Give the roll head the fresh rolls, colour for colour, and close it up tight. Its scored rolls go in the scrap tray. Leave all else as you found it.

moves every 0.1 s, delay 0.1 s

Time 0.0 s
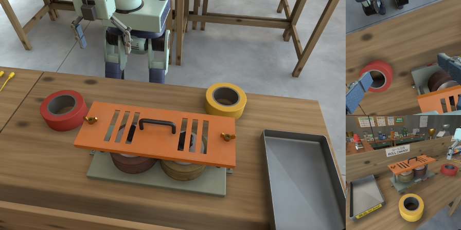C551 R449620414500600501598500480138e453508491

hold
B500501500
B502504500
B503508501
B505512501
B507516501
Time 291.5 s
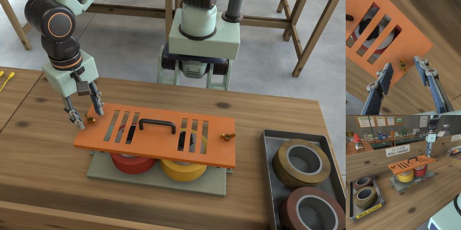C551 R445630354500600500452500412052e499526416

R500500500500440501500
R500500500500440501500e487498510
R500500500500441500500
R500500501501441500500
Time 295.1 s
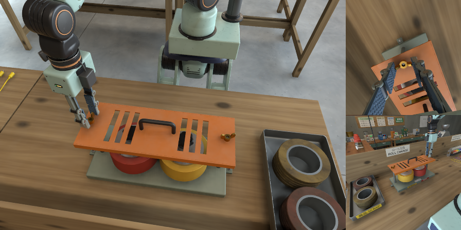C551 R445630354500600500552500585038e482528427

R501500499499560500500
R500499499499559499500
R500499499499559500500
R500499499500559500500
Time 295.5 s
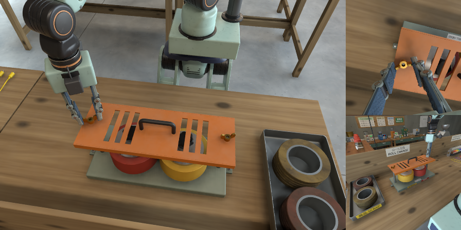C551 R445630354500600500599500513038e487526424

R500499499500560499500
R500499499500559499500
R500499499499559499500e508499494
R500499499499561499500
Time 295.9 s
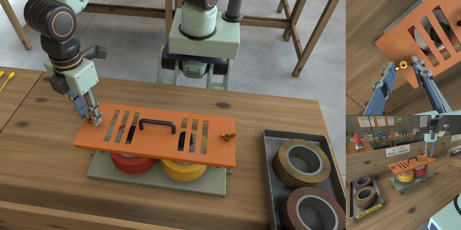C551 R445630354500600501572501431038e492526421

R499499499499560499500
R499499500499560499500
R499499500499560500500
R499499500499559500500
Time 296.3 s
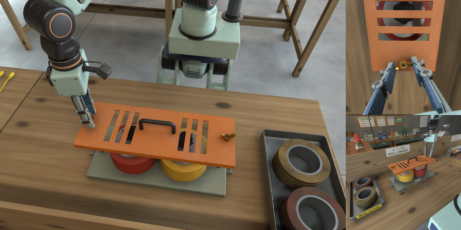C551 R445630354500600501490501400038e497526417

R499499500499560500500
R499499500499559500500
R499499500499560500500
R499499500500559500500
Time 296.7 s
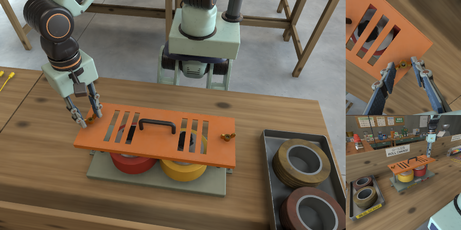C551 R445630354501600500416501445038e501527413

R499499501500560500500
R500499501500560500500e510502494
R500499501500560500500
R500499501500555500500
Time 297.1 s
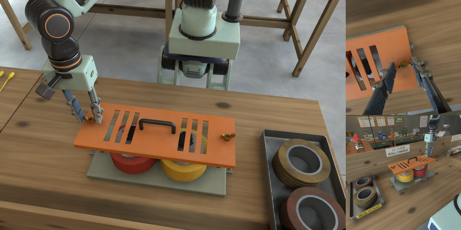C551 R445630354500600500405500532038e506528410

R500499501500535500500
R500499501500512500514
hold
hold
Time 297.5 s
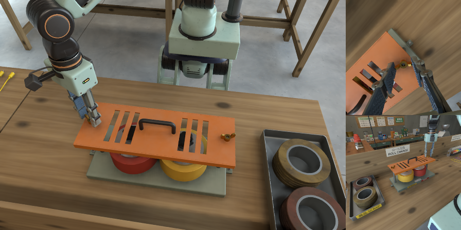C551 R445630354500600500420500559047e508529408

hold
hold
hold
R500500500500475500500
R500500499500450500500
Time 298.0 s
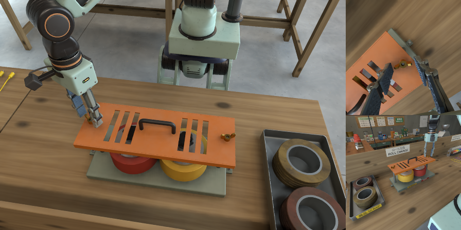C551 R445630354500600500417500556052e507529409

R499500500500441500500
R500500500500440501500
R500500500500440501500
R501499500500440500500
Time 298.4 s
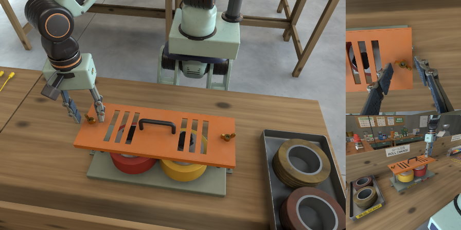C551 R445630354500600500404500471052e502527413

R500500500500441500500
R500500500500440501500
R500500500500441501500
R500500500500441500500
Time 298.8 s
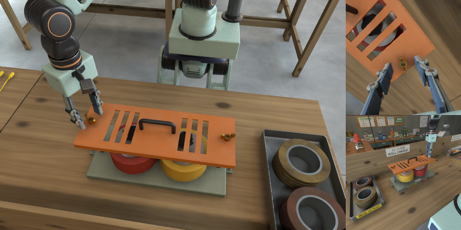C551 R445630354500600500463500407052e498526417

R500500500501441500500e486500509
R500500500501440501500
R500500500500440500500
R500500500500440500500
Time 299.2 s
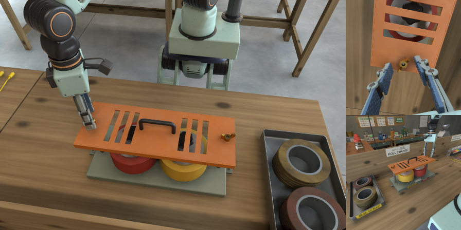C551 R445630354500600500549500413052e493526420

R500500500500440500500
R500500500500440500500
R500500500500441501500
R500500500500441501500
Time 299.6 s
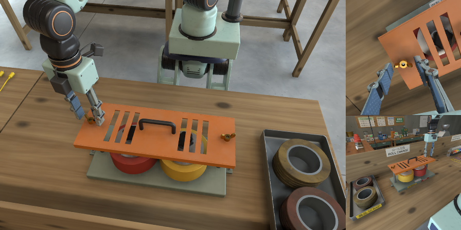C551 R445630354500600500599500484052e488526424

R500500500500440500500
R500501500500441500500
R500501500500440500500
R501500500500441501500e485505508
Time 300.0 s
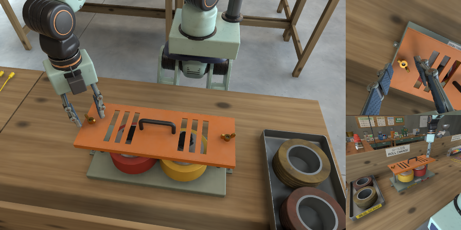C551 R445630354500600500574500567052e483527427

R500500500500440501500
R500500500500440501500
R500501500500440500500
R500501500501440500500
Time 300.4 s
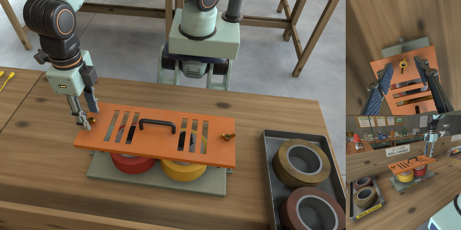C551 R445630354500600500493500600052e477530431

R500500500500441500500
R500500500500444500500
R500500500500465501500
R500500500500488500475
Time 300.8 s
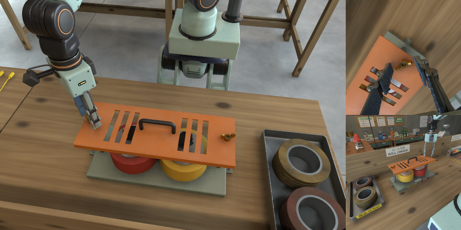C551 R445630354500600500422500563052e472532433

hold
hold
hold
hold
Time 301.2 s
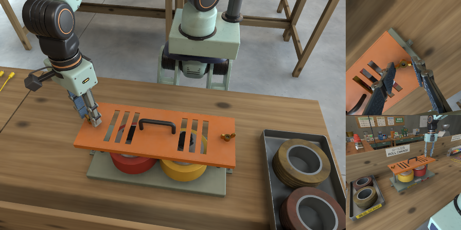C551 R445630354500600500419500559039e472532433

hold
hold
hold
R500500500500524500500
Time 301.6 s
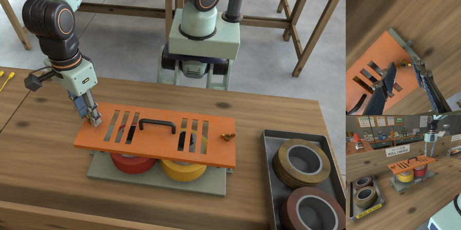C551 R445630354500600500419500559038e472532433

R500500500500548500500
R500500500500557500500
R500500500500557500500
R500500500500558500500
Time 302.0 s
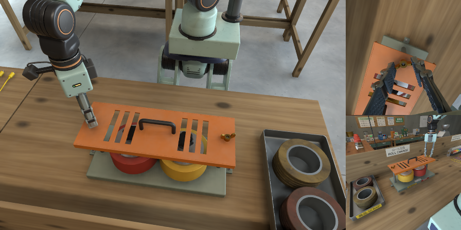C551 R445630354500600500474500597038e478530430

R500500500500557500500
R500500500499557500500e509496495
R500500500499558500500
R500500500499558499500
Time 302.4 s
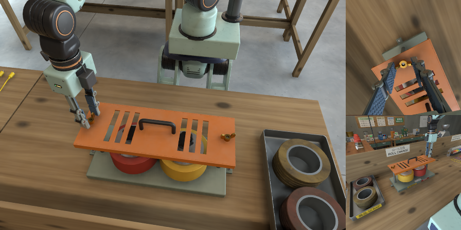C551 R445630354500600500556500583038e482528427

R500500500499557500500
R500500500500558500500
R500500500500557500500
R500500500500558499500
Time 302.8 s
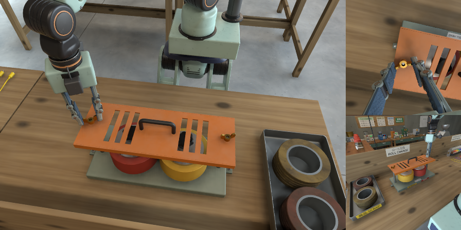C551 R445630354500600500599500510038e488526424

R500500500500557499500
R500500500500557499500
R500500500500558499500
R500500500499557499500
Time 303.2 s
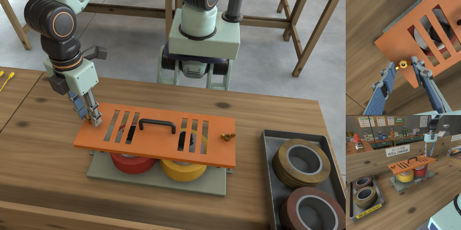C551 R445630354500600500573501431038e493526420

R500500500499558499500
R500500500499557499500
R500500500499558499500
R500500500499557500500
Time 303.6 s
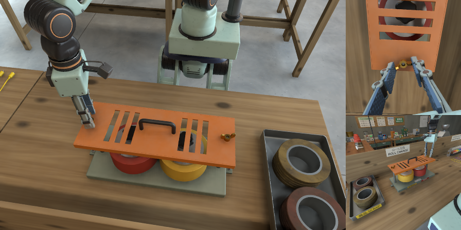C551 R445630354500600501495501400038e497527416

R500500500499557500500
R500500500499558500500e508500495
R500500500499558500500
R500500500499558500500
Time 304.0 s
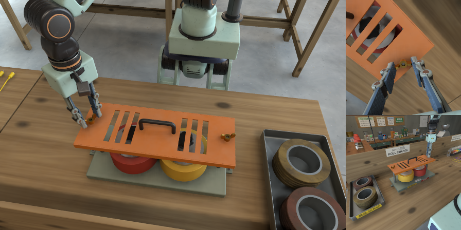C551 R445630354500600500421501439038e501527413

R500499500500556500500
R500499499500548500500
R500499499500540500500
R500499499500532500500
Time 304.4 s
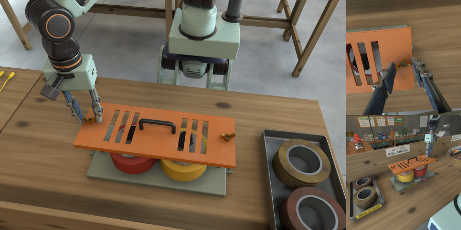C551 R445630354500600500401500512038e505528410

R500499500500525500500
R500499500500520500500
R500499500500515500500
R500499499500511500500
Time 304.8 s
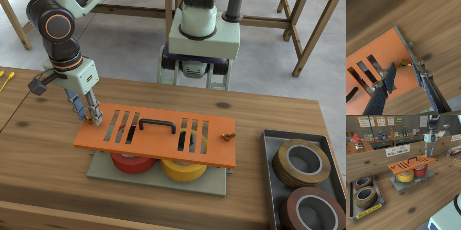C551 R445630354500600500411500546038e507529409

R500499499500508500500
R500499499500505500500
hold
hold
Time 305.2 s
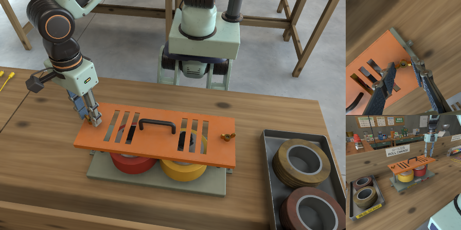C551 R445630354500600500416500554038e508529408

R500499500500501500514
hold
R500500500
hold
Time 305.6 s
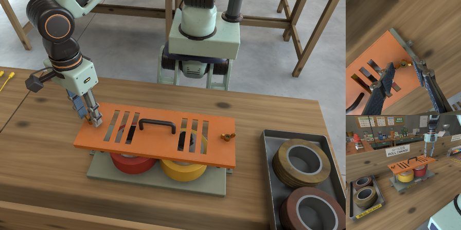C551 R445630354500600500416500555052e508529408

R500498500
R501488501500499500500
R503477504500498500540
R509471512500495500540
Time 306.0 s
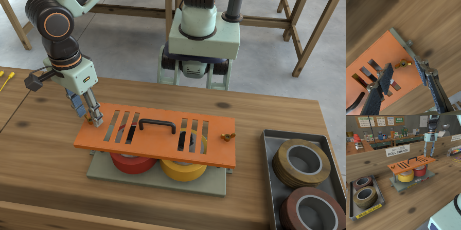C551 R445627355500600500416500554052e509527410

R515471520500492500540
R521473529500489500536
R526477535500487500500
R528480538501486499500
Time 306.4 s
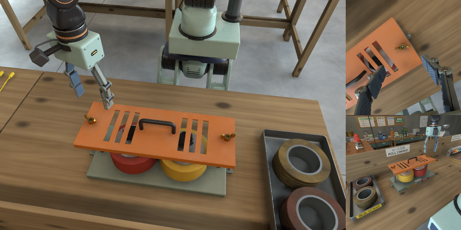C551 R453615364499600499410500543098e516516425

R528482538501485499500
R528482538501486500500
R528482538501487500500
R525484534501489499500
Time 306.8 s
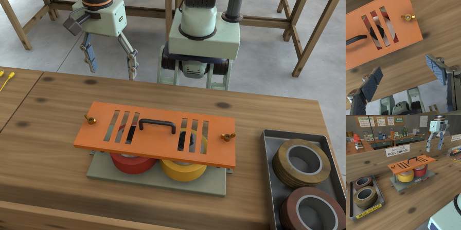C551 R465606381499600499403499523100e521508447

R522487529501491499500
R517489522501494499500
R511492515501497500500
R506497507
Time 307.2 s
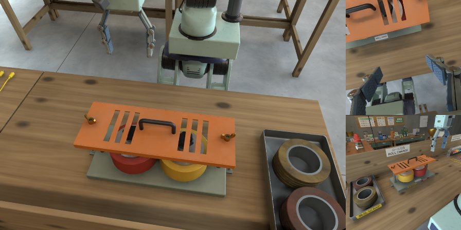C551 R474601392500600499401500511100e523506463

R502500502
R500500500501500499500
hold
hold
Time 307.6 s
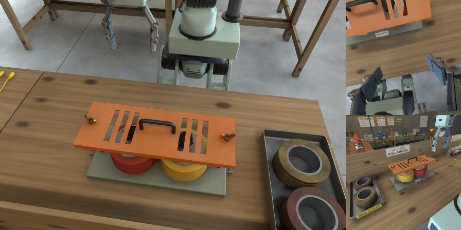C551 R475600393500600500401500510100e523506463

hold
hold
hold
hold
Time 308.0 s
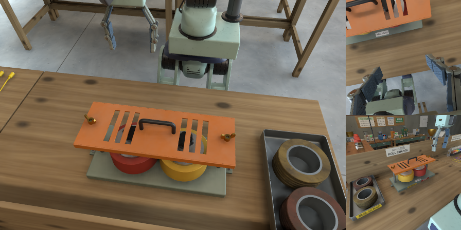C551 R475601393500600500401500510100e523506463

hold
hold
hold
hold
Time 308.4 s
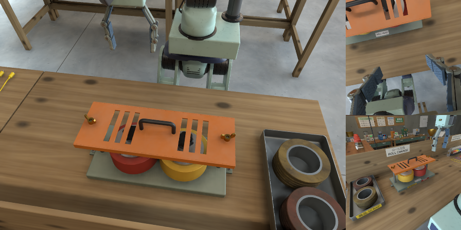C551 R475601393500600500401500510100e523506463

done
